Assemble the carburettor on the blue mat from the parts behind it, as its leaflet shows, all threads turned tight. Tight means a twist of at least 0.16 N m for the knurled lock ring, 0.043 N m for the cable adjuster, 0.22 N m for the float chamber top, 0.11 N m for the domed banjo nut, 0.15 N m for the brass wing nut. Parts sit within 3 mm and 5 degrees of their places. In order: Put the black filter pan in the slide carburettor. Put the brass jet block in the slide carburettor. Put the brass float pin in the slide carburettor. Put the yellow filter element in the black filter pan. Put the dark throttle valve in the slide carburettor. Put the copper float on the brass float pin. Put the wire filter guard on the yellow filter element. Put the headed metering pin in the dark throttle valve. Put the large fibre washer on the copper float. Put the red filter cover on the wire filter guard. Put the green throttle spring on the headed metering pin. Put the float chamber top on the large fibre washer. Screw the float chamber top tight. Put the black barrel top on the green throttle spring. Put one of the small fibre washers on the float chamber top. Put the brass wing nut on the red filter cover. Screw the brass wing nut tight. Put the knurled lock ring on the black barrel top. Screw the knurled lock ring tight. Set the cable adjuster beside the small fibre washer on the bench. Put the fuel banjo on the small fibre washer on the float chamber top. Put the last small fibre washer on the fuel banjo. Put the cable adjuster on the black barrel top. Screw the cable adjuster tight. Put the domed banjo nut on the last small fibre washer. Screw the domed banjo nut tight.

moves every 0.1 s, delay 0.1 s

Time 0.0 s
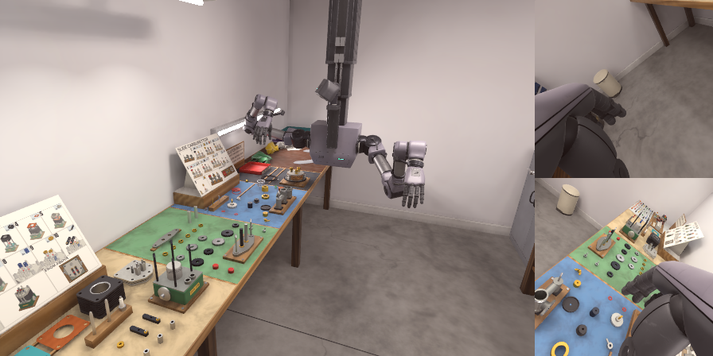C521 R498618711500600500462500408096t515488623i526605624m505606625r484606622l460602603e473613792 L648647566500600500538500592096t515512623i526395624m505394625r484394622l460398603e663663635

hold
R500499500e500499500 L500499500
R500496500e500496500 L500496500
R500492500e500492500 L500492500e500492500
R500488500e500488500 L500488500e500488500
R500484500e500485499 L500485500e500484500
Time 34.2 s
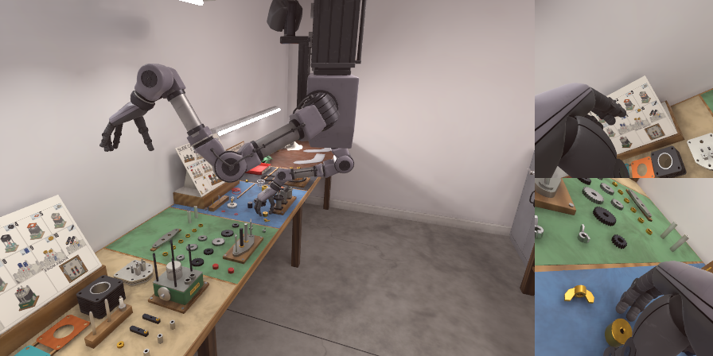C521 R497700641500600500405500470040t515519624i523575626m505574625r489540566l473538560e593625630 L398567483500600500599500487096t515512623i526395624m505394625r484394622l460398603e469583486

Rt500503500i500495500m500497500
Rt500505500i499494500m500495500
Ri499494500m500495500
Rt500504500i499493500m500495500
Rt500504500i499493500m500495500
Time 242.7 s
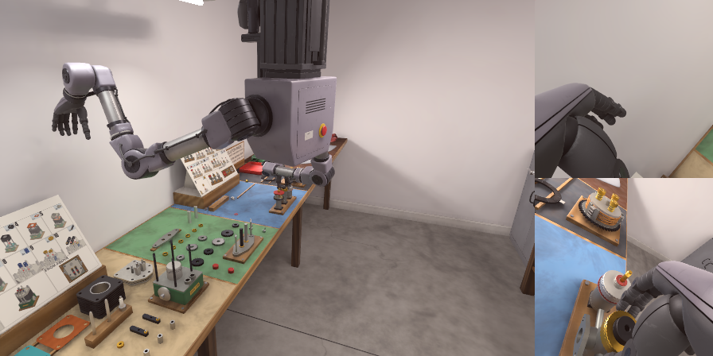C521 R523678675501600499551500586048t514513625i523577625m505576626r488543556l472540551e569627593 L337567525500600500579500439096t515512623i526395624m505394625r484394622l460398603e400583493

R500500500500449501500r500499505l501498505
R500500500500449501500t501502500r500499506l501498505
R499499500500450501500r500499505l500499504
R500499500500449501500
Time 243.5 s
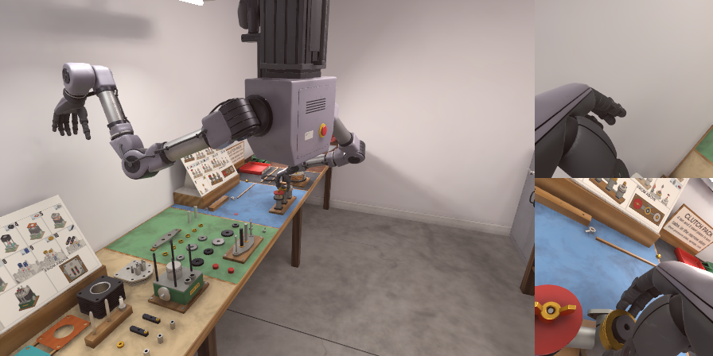C521 R522678674501600500420501560046t515515625i523577625m505577626r489541565l473538558e600601611 L337567525500600500579500439096t515512623i526395624m505394625r484394622l460398603e400583493

R501500501499461500500
R501499502499461500500
R500499501499458500500
R499498500499453501500
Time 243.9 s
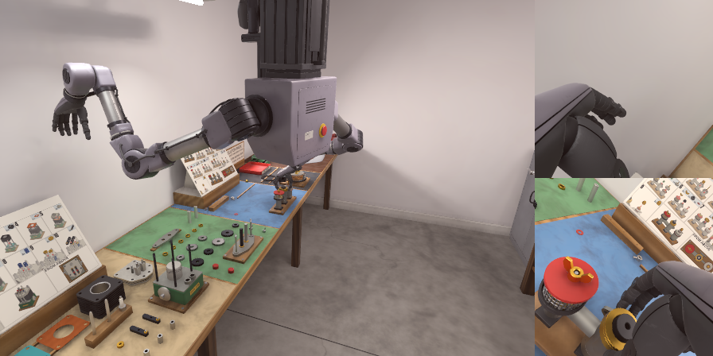C521 R523678674501600501400501506045t515517624i523577625m505577626r489541565l473538558e595596621 L337567525500600500579500439096t515512623i526395624m505394625r484394622l460398603e400584493

R499498499499451501500
R499498499499451500500i500499500m500498500r500500501l500500501
R499498499498466500500t500500501i500496500m500495500
Ri500499500m500494500
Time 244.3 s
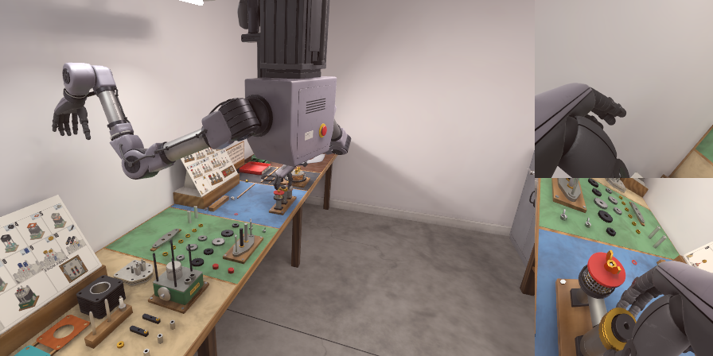C521 R523678674500600501419501441045t514516624i523577626m505576626r489541565l473538559e579604626 L337567525500600500579500439096t515512623i526395624m505394625r484394622l460398603e400584493

R501500500499499499500t500501500m500494499
R500500500499503499500t501504500i500498500m500498499
R500500500500504500500t501510498i500495499m500496498r500500498l500500499
R501500500500504500500t501515498i499492499m500493498r500500497l500500497
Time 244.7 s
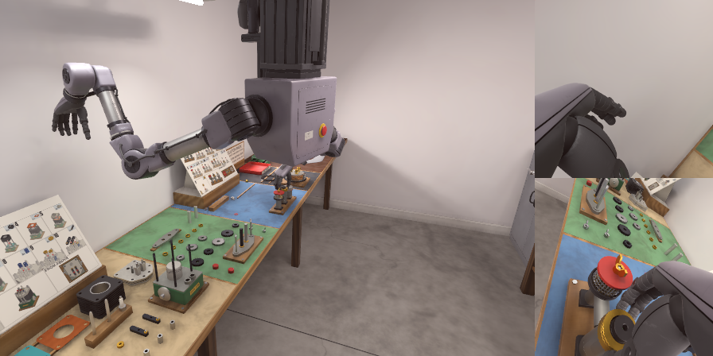C521 R522678674500600500421500439043t515516625i523575626m505573626r489541566l473538559e579604626 L337567525500600500579500439096t515512623i526395624m505394625r484394622l460398603e400584493

R500500500500519500500t501516498
R500500500500539500500t502515498i499492499m500491498r500500497
R501500500500548500500m500492498r500500497l500500498
R500501500500546500500l500500498
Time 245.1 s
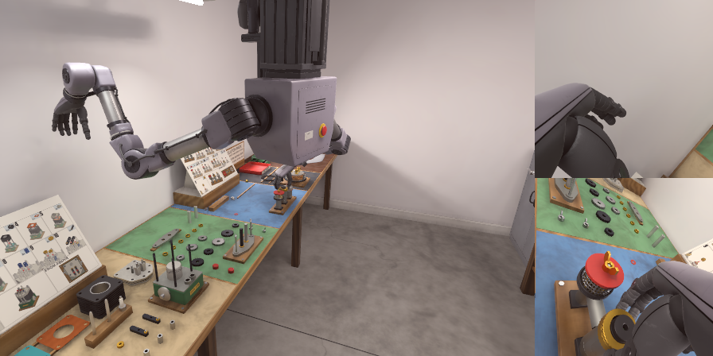C521 R523678674501600500404501473041t514518624i523574626m505573626r489541562l473538556e592597623 L337567525500600500579500439096t515512623i526395624m505394625r484394622l460398603e400583493

R500501500500544500500r500500497l500500498
R500501500500541501500l500501498
R500501499501539501500
R499500499501541500500r500501498l500501498
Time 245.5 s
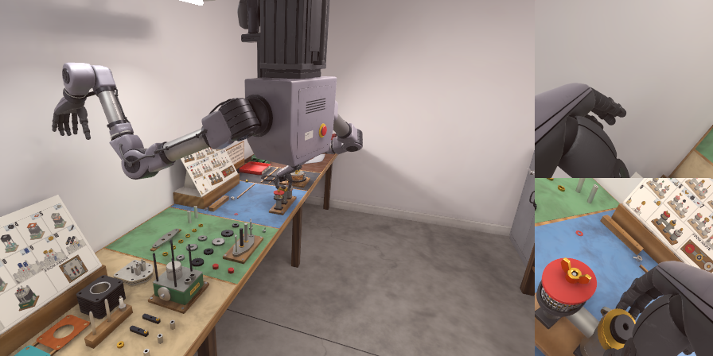C521 R523678674501600499406501535041t514518625i523574626m505573626r488541558l473538553e600597615 L337567526500600500579500439096t515512623i526395624m505394625r484394622l460398603e400583493

R499500500501544500500
R499501500501546500500
R499501500501550500500r500501499l500501499
R499501501501553500500
